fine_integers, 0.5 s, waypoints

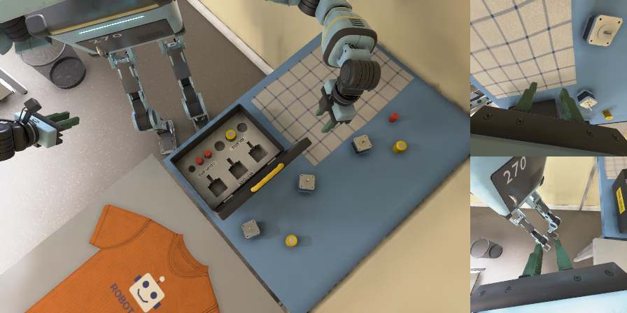R 332 -189 985, -49 49 -72, 70 71 1, 25. L 499 483 896, 4 -27 -96, 100 -5 6, 45. Base. Camera 859 197 1829, -33 2 -94, 26 96 -7
33165,-18905,98496,-9142,-22302,-3767,2458,49931,48278,89602,21130,19867,-2326,4542,0,0,0

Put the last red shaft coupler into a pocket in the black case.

33170,-18907,98490,-9141,-22301,-3763,2458,51974,68413,87225,23948,22545,3155,4542,12,27,2
